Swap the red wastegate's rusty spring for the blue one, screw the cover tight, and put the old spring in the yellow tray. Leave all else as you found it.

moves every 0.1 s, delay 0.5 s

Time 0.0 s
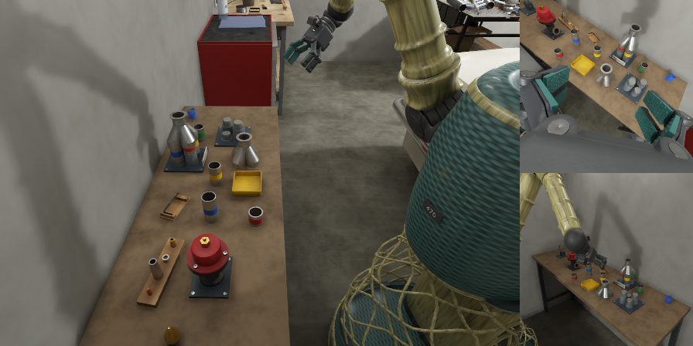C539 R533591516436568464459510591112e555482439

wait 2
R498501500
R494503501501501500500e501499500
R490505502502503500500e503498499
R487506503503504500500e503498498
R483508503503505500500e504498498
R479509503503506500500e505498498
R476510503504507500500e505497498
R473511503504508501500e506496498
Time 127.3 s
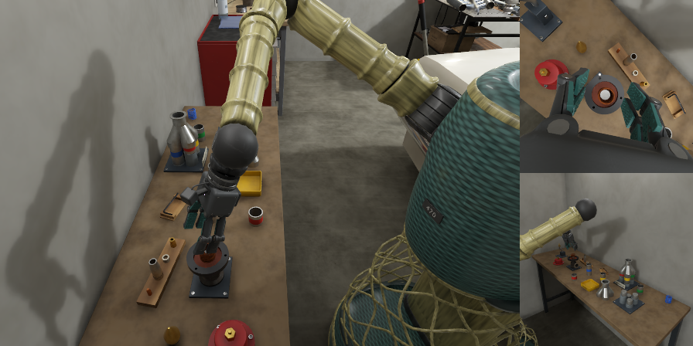C539 R467630360463591482458501591067e516534479

hold
R500513499500500501490
R500525499500500501488e491513496
R500527499
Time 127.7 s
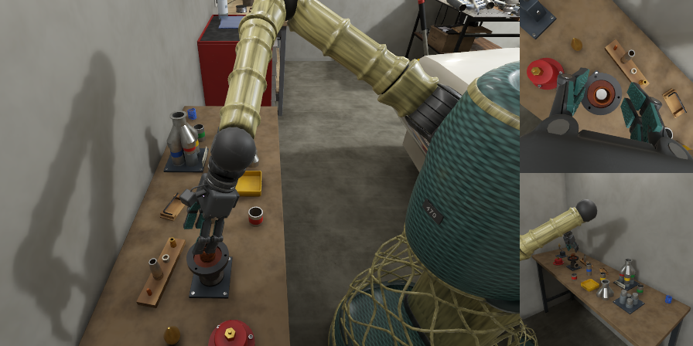C539 R467632361462591483459500591067e516534479

R500521500
R501511500
hold
hold
R500500500500500500466
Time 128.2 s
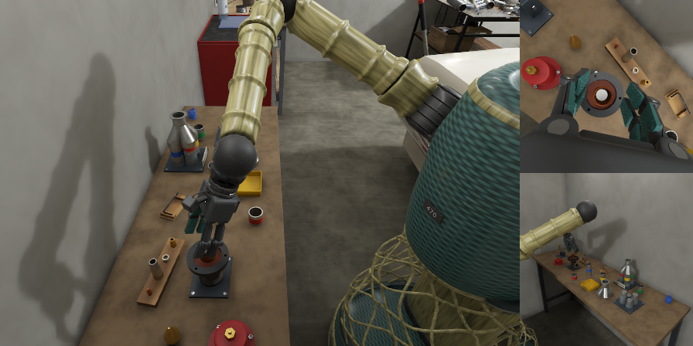C539 R467639361462591483459500591054e513538477

hold
hold
hold
hold
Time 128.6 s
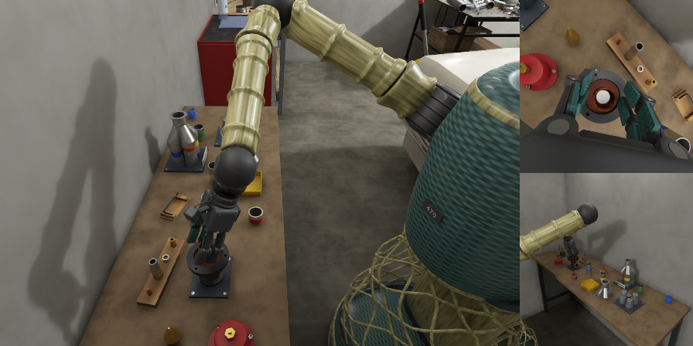C539 R467643361462591483459500591055e512539477

hold
R500497500
R500494500
R500490500
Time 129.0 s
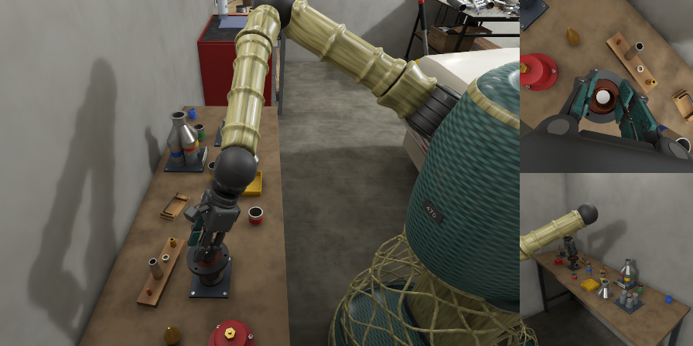C539 R467643361462591483459500591038e512539477

R501486502
R502484515500501500500e510496518
R502484530500502500500e516499532
R503488545500503499500e521502543
R504493555500505499500e526505550
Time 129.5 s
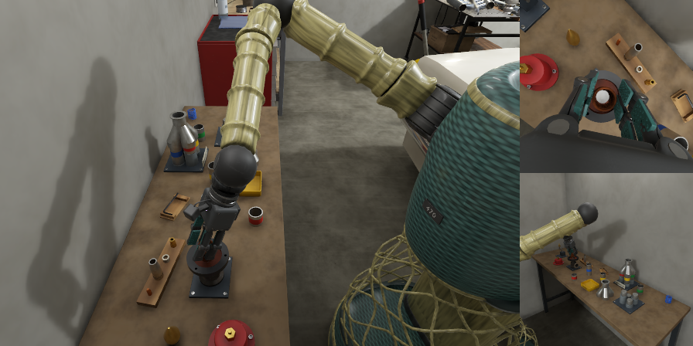C539 R467641361462591483459500591038e513538477

R505496558500506500500e529509552
R505497559501507500500e531512551
R505497558501507500500e533515549
R504498559501507500500e535518548
